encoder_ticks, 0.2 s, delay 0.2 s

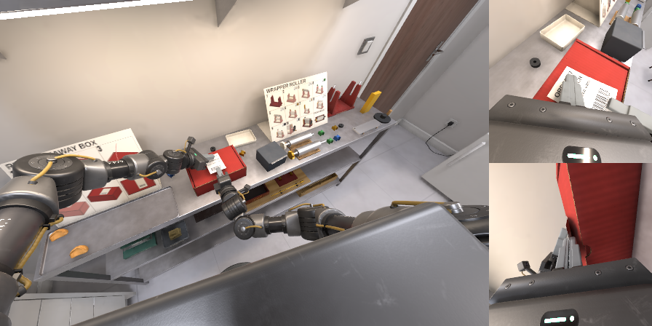R joints 23 9 -81 82 64 -28 -68, 569 -34 96, 98 11 -17, -17 -2 -99, 0. L joints 74 14 -122 69 3 -1 -93, 656 -16 100, 41 -70 -58, -87 -50 0, 0. Torso joints 906. Base. Head -17 53. Camera 121 -21 733, 57 -17 -80, -29 -96 0
2310,2149,1131,2981,2772,1731,1270,0,2890,2209,664,2835,2078,2042,987,0,906,0,0,2048,1858,2653

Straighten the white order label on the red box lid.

2310,2148,1132,2980,2770,1730,1270,15,2879,2204,663,2817,2083,2050,983,0,906,0,0,2048,1858,2653
